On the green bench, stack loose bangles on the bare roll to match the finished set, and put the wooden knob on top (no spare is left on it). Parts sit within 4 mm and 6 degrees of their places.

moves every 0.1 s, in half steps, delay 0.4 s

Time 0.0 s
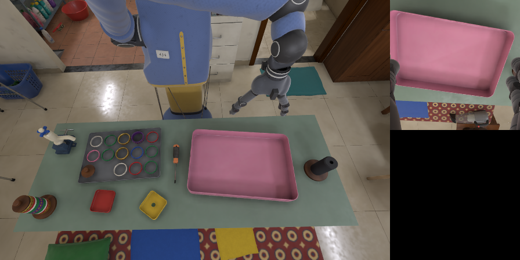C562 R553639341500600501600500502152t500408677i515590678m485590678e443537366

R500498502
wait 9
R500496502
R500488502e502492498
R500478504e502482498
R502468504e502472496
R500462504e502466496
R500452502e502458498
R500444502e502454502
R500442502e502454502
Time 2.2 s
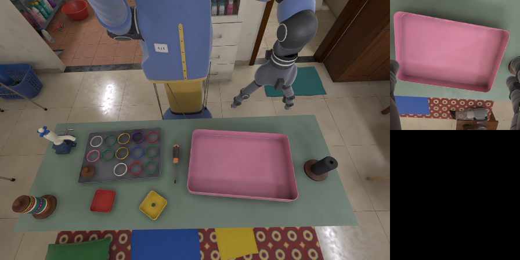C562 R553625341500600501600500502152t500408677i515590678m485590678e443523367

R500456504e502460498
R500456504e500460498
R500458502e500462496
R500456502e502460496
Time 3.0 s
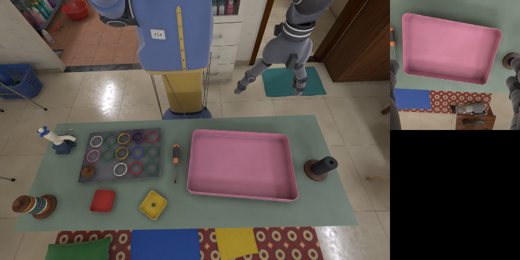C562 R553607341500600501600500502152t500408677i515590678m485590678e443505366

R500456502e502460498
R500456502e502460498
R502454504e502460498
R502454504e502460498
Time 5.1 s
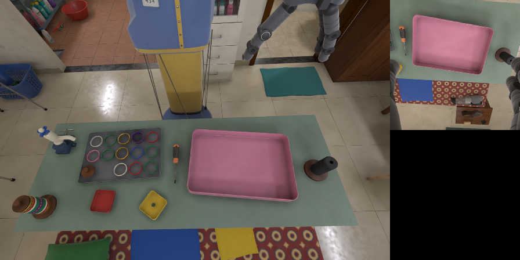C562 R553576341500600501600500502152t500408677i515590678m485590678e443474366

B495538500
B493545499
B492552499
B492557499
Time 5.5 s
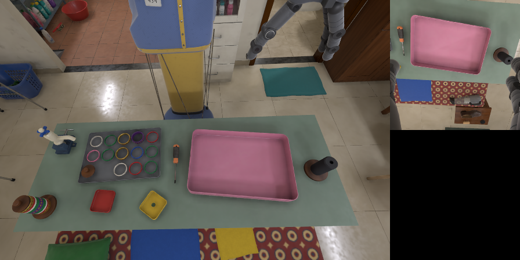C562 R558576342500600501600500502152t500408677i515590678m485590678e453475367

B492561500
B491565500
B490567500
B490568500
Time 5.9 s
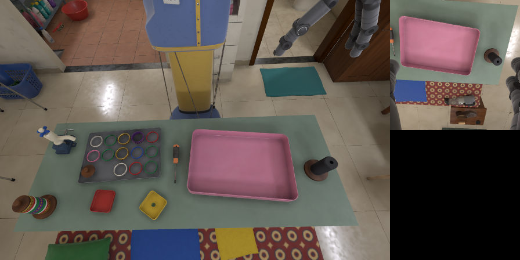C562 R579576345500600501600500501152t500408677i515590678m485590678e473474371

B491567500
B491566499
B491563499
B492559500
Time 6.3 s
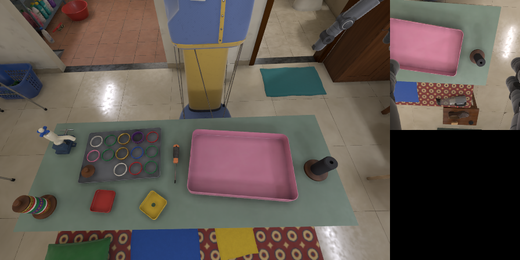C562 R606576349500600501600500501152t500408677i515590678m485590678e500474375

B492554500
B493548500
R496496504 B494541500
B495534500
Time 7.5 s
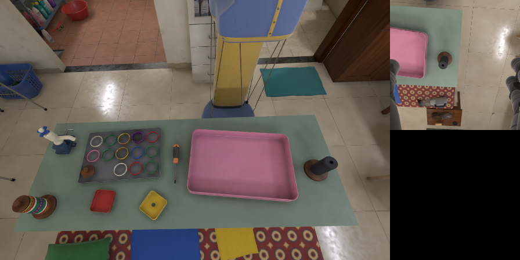C562 R659576357500600501600500501152t500408677i515590678m485590678e549474382

hold
hold
hold
R488502503500502500500t500501500i500499500m500499500
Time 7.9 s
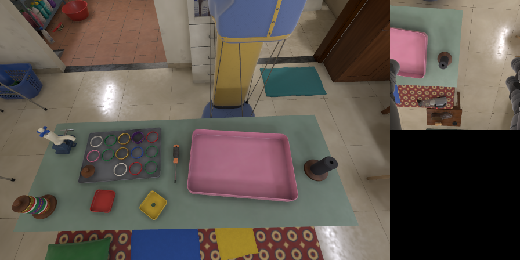C562 R658576357500600501600500501152t500408677i515590678m485590678e549474382

R476508502500504500500t500510500i500490500m500490500
R460514499500506500500t500512500i500488500m500488500
R446522497500508500500t500511499i500489499m500489499
R424530495500508500500t500508499i500490499m500490499
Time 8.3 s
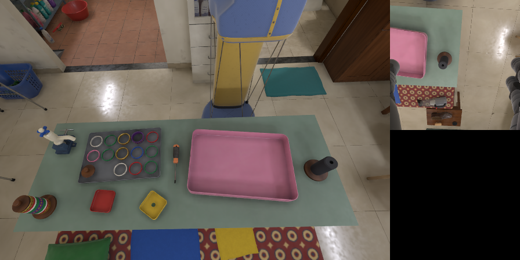C562 R658576357500600501600500501152t500408677i515590678m485590678e549475382

R404538496500508500500t500506500i500489500m500489500e409516464
R394542495500510500500t500506500i500488500m500488500e400516467
R394544495500510500500t500506500i500488500m500488500e400520469
R396542495500508500500t500507500i500488500m500488500e402524471
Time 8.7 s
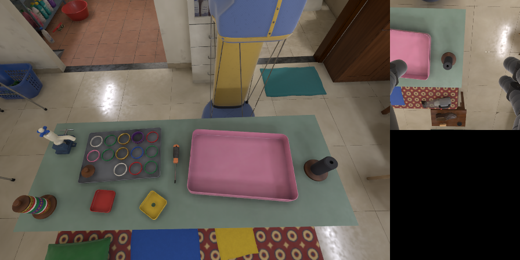C562 R649580356500600500600500496132t500422677i515576678m485576678e537477376

R398542493500508500500t500508500i500488500m500488500e404524476
R398544493502508502500t500509500i500488500m500488500e405526480
R398544493502508502500t500509500i500488497m500488497e407526484
R398544495500510502500t500509500i500488491m500488491e407528488
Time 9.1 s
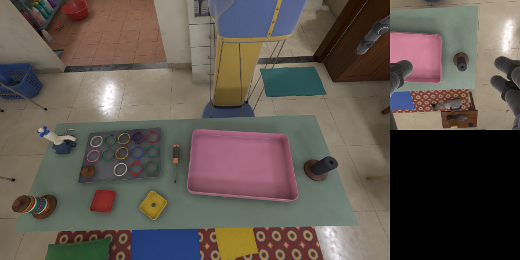C562 R627590354501600500599499490110t500430677i515562678m485562678e515480370

R398542493500510502500t500509500i500491491m500491491e406528492
R396542495500508502500t500510500i500495493m500495493e406530496
R398542493500508502500t500511496i500498496m500498496e406532500
R398544495500508500500t500512489e405534504
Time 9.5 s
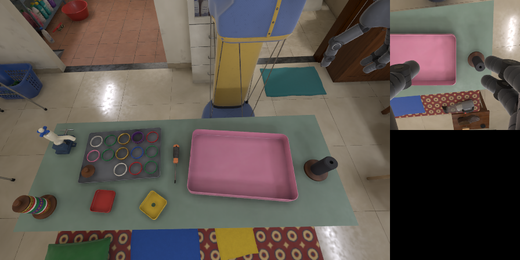C562 R605599352501600500599499484084t500440677i515546676m485546676e495486367

R400544495500510500500t500507495i500498498m500498498e407534508
R398542493500510502500t500506503i500494498m500494498e407534512
R398542493500508502500t500501499i500501500m500501500e408536516
R398542493500508502500t500503496i500499500m500499500e408538520
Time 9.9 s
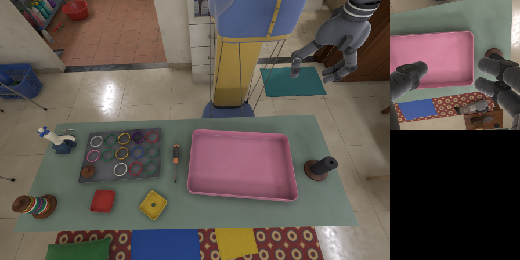C562 R582609350501600500597499477063t500453675i515539667m485539667e474492367

R398542495500508502500t500507494i500497499m500497499e410540522
R398542495500510502500t500499496i500502500m500502500e409542526
R398542493500510500500t500497497e409542532
R398542493500508500500t500496498e413542537
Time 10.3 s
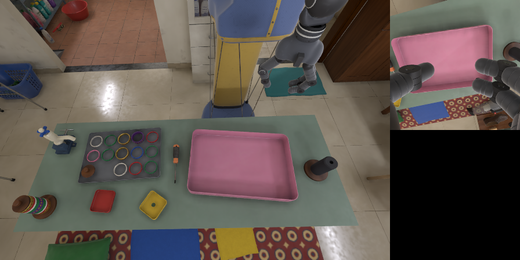C562 R560618348501600500596499471053t500460671i515536666m485536666e455499371

R398542493500508502500e415546537
R398544493500508502500e418546541
R398544493500510502500e418546545
R398542495498510502500e422548547
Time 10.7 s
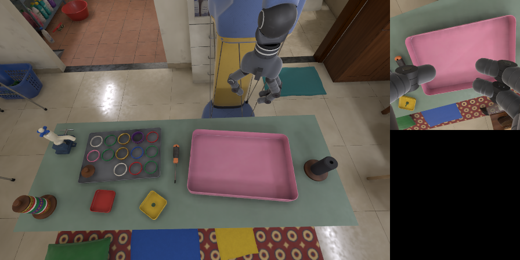C562 R538628346502600500593498464054t500461665i515538666m485538666e435508378

R398542495498508502500e423550550
R398542493498508502500e427550554
R398542493500510502500e431550554
R400542493500510502500e435550555
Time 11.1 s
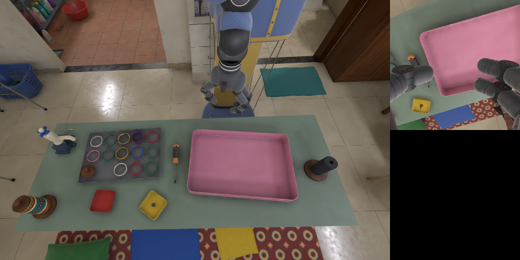C562 R516637344502600501591499459056t500460664i515538666m485538666e418517387

R398540493498508502500e439546559
R398542495498508502500e443548559
R398542493498508502500e447550558
R398542493500510502500e453548554
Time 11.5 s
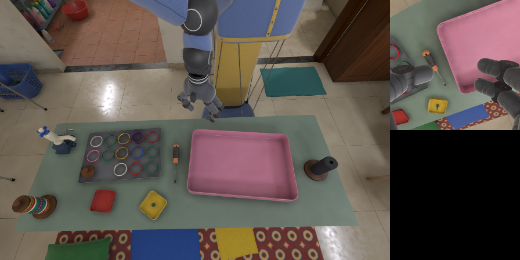C562 R493647342502600500588499453056t500460664i515538666m485538666e404527399

R398542491500510502500e457544555
R398542493500508502500e459544555
R398542493498508502500
R398540493498510502500e463562551
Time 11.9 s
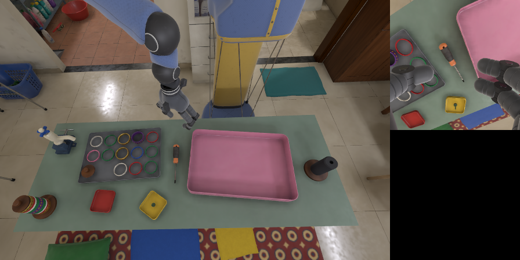C562 R474655341502600500586498448056t500460664i515538666m485538666e395534408

R398542493498510502500
R396542493498510502500
R398544491500508502500
R400546491500508502500e486528527
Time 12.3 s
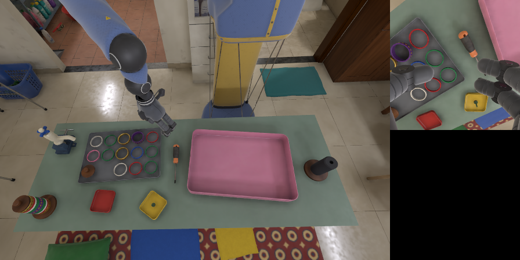C562 R452665339502600500582498443056t500460664i515538666m485538666e386543419

R402546492498508502500e490522521
R404550494498510502500e493522515
R406554494498510502500e495522508
R408560492498508502500
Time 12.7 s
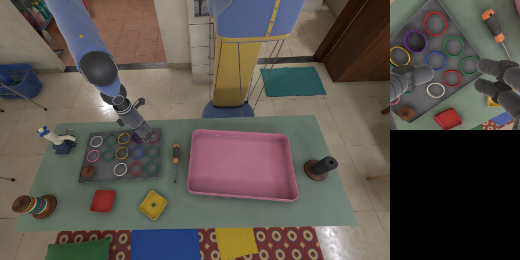C562 R429675337502600500578498437056t500460664i515538666m485538666e381554429

R412566492498508502500
R422574495498508502500
R436576494498506502500
R460566497
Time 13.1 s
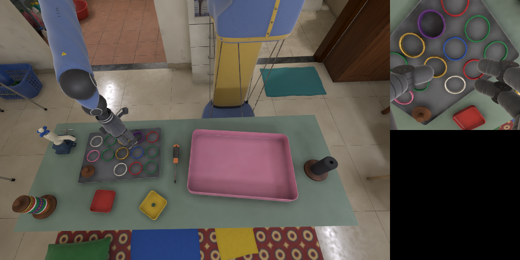C562 R406688335502600500573498432056t500460664i515538666m485538666e379559432

R484548499e506526480
R498524500e501522494
hold
hold
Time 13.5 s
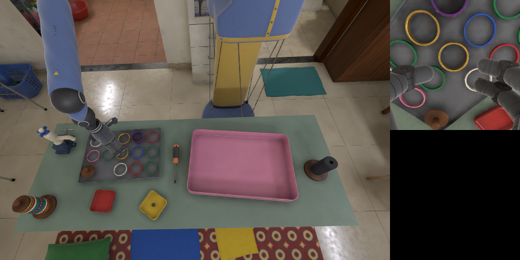C562 R390704333502600500570499429056t500460664i515538666m485538666e380564429

hold
hold
hold
R504496500
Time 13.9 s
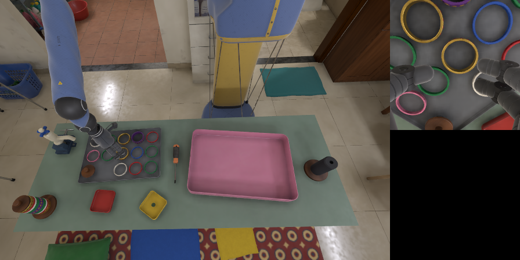C562 R388710333501600499570498429056t500460664i515538666m485538666e380567429

R506494501
hold
R504494502
hold
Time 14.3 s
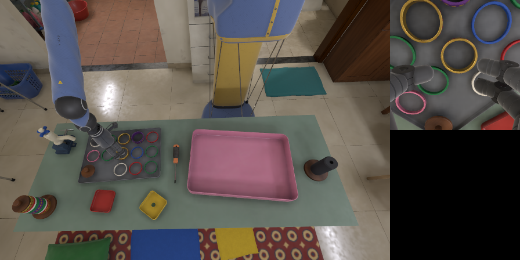C562 R389710333501600499570498429056t500460664i515538666m485538666e380567429

hold
R506514501
R510532501e506528482
R512546501e506542482
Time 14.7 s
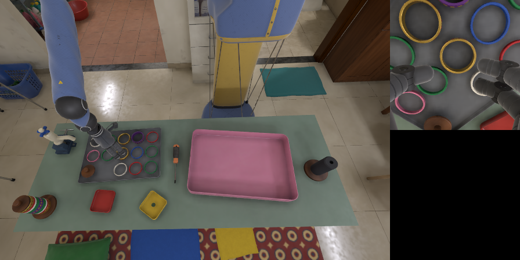C562 R389709333501600499570498429056t500460664i515538666m485538666e380567429

R508550501e508542483
R506542501
R504532502
R504514502
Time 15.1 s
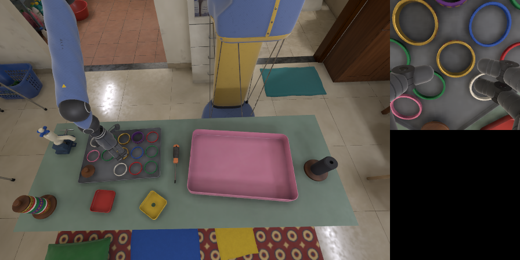C562 R391716333501600499570499429056t500460664i515538666m485538666e380571427

hold
R502496502
Rt500503497i500496494m500496494
Rt500504497i500499500m500499500
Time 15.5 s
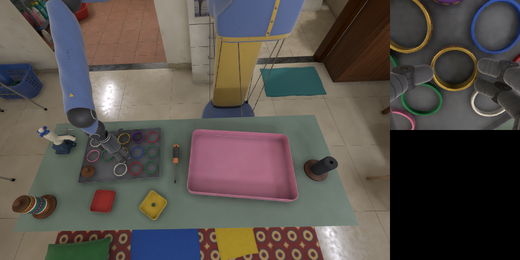C562 R391723333501600499570498429056t500460664i515538666m485538666e381575424

Rt500504499i500498501m500498501
Rt500504500i500498502m500498502
Ri500497500m500496500
Rt500504499m500496499
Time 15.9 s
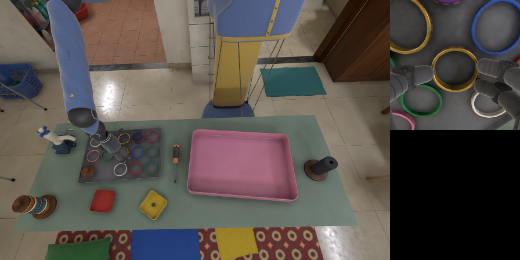C562 R391723333502600499570498429054t500461663i515537663m485537663e381575425

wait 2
R502486502t500505498i500495498m500494498
R504474502t500506498
R506456503i500495499
R512440501
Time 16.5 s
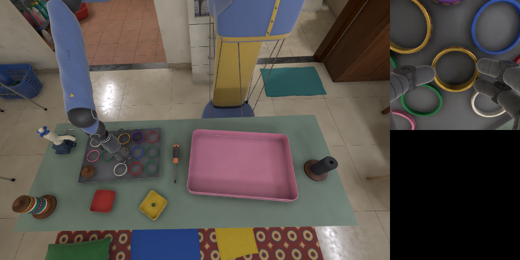C562 R391723333501600499570498429053t500462663i515537666m485538666e381575424

R528418498
R546406498500496500500
R563404495500494500500
R571410494502492500500e505474490
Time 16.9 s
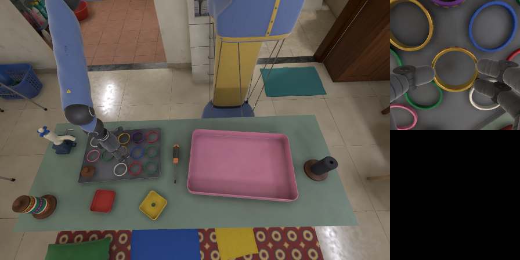C562 R392715333501600499570498429053t500462663i515537665m485537665e380573428

R583422491502490500500e510472475
R595438490502490500500e513478467
R605454491502490500500e516482459
R609468491502490500500e520488450
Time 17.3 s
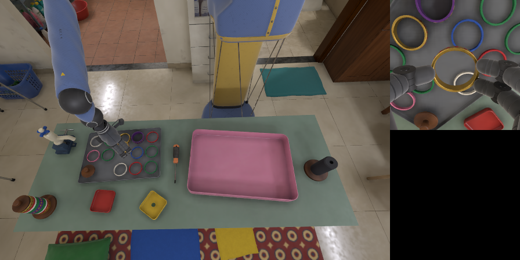C562 R404697331501600498573498431053t500462663i515537665m485537665e379568431

R611476490502490500500e525490442
R613484490502490498500e527490440
R613490490500490498500e532490436
R613492490500490498500e531492438
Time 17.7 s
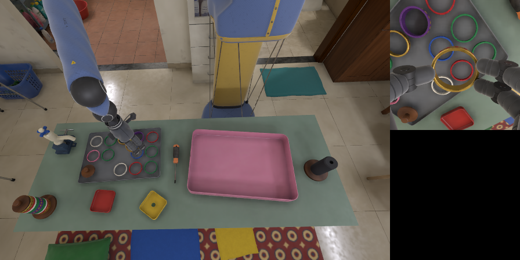C562 R424687329501600498577498437053t500462663i515537665m485537665e382564424

R613492490500490498500e536496435
R613496492500490500500e542496429
R613494492500490500500e544496430
R613494490500488498500e548496430
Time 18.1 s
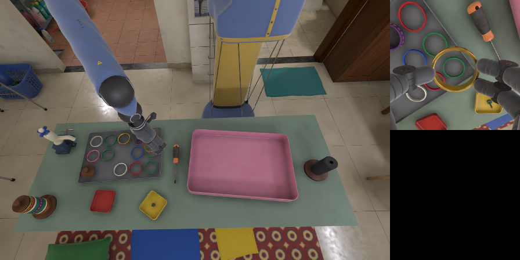C562 R448685326501600499582498442053t500462663i515537665m485537665e388561411

R613494490500488498500e552498430
R613494490500490500500e556498429
R613494492500490500500e560498429
R613494492500490498500e560498433
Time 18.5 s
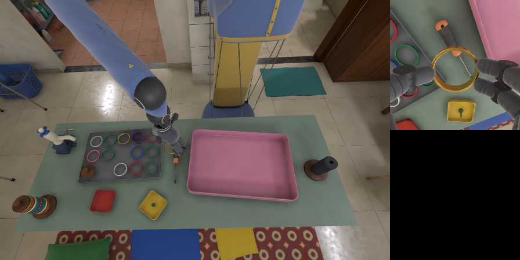C562 R472684324501600499586499449053t500462663i515537665m485537665e398559395

R613494490500490498500e562500435
R613494490498490500500e570504434
R613494490498490500500e574502436
R613494490500490498500e578502438
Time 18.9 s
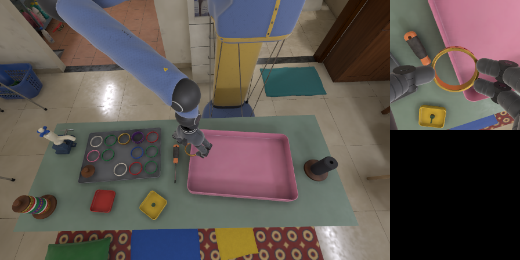C562 R495684322501600500590499456053t500462663i515537665m485537665e411558379

R613494490500490498500e581500441
R613496492500490500500
R613494492500490500500
R613494490498490500500
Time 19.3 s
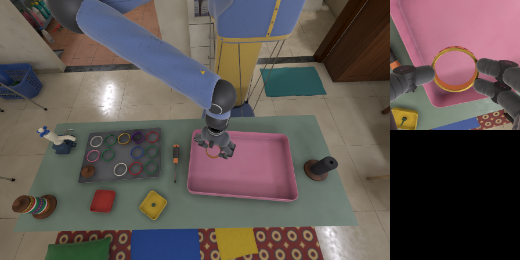C562 R519683319501600499593499462053t500462663i515537665m485537665e428557365

R613494488498490498500e590502454
R611496490500490498500
R611494490500490500500
R613496492498490500500
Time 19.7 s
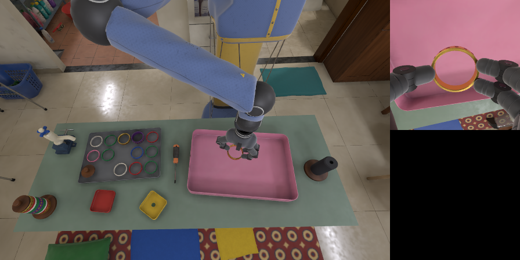C562 R543683317501600500595499469053t500462663i515537665m485537665e447558353

R613494492498490500500e597504468
R611494492498490500500e599500472
R613494490498490500500e600500477
R613494490500490498500e600508481
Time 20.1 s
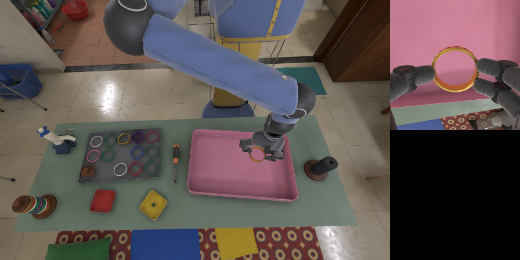C562 R563683314501600500597499475053t500462663i515537665m485537665e463558346

R613494490500490500500e606510483
R611494490498490500500e608510487
R613496490498490500500e605504493
R613496492498490498500t500506498i500496499m500493497e611504498
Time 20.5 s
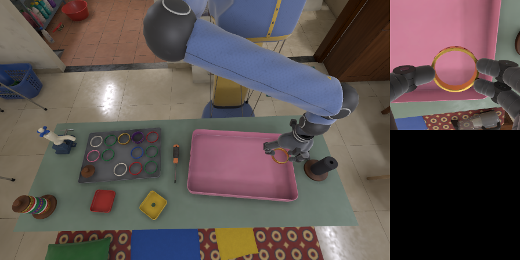C562 R590682312501600500599499483053t500462663i515537665m485537665e490558339

R615494492498490498500e622480505
R613492490498492500500e622476511
R609496489498494500500e615496514
R603500491e605516515
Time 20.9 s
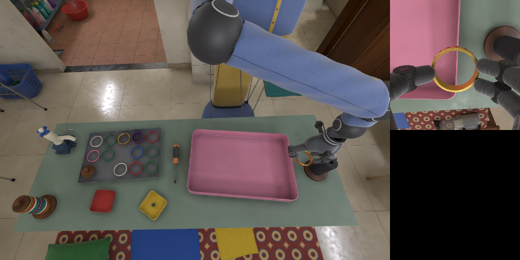C562 R613682309501600500600499491053t500462663i515537665m485537665e513559337

R579506493e579520513
R550512498e551524508
R520510500e524516504
hold
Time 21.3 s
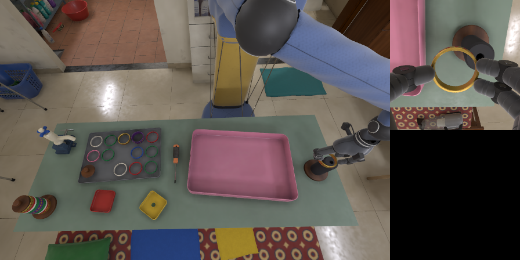C562 R636681307501600500600499495053t500462663i515537665m485537665e538556340

hold
R500494502
hold
R502498502
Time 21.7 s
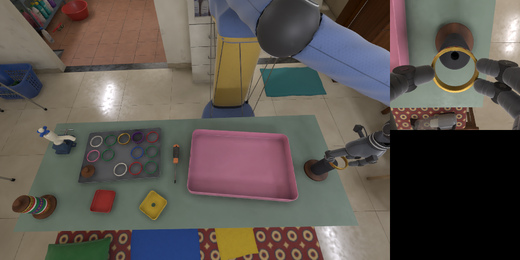C562 R643684306501600500600499495053t500462663i515537665m485537665e545559341

R500500504
hold
hold
hold
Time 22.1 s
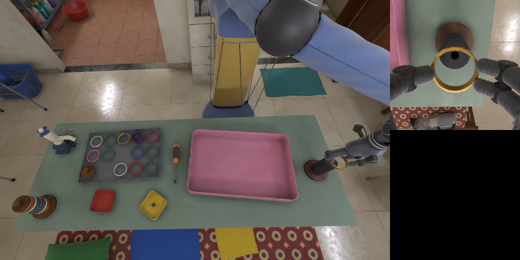C562 R643683306502600500600498495053t500462663i515537665m485537665e545559341

R499510508t500505498i500497499m500494498
R501524514
R501532514t500505499m500495499
R501532508i500498500
R500530504m500496499
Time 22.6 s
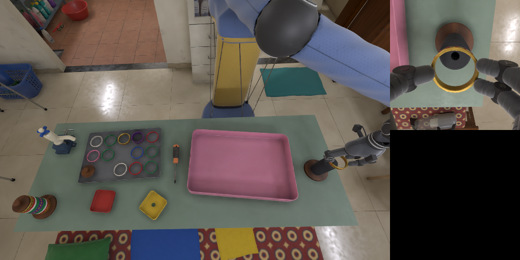C562 R643684306502600500600498495053t500462663i515537665m485537665e544559341

R500524504t500504499
R500520502
R500522502
R500524502
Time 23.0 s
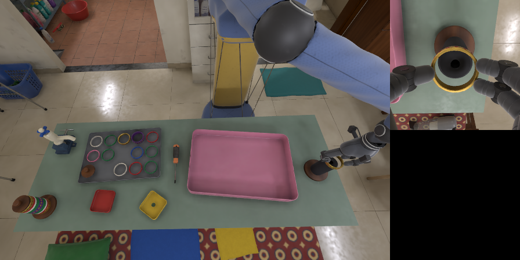C562 R643690308502600500600498495053t500462664i515537665m485537665e545563341

R500528502
R500538502e512524501
R500550502
R502556502
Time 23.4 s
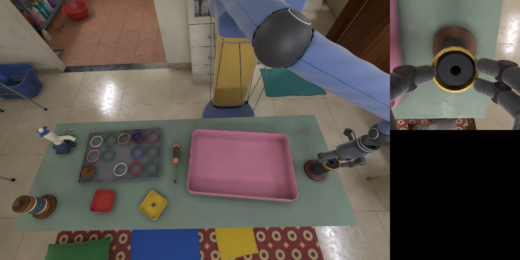C562 R643696308502600500600498495053t500462664i515537666m485537665e545568341

R502558502
R500556502
R500554504
R500544502
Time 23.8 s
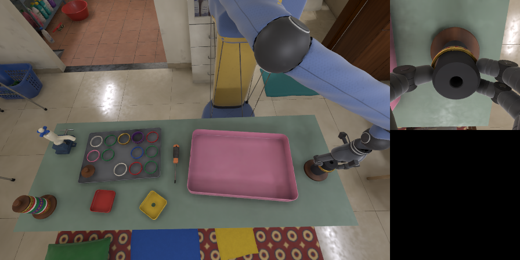C562 R643705308501600500600499495053t500462664i515537666m485537665e548574341

R500532502t500503499i500499499m500497499
Rt500501500i500499500m500499500
R500498502t500499501i500501501m500501501
Rt500498503i500502504m500502504
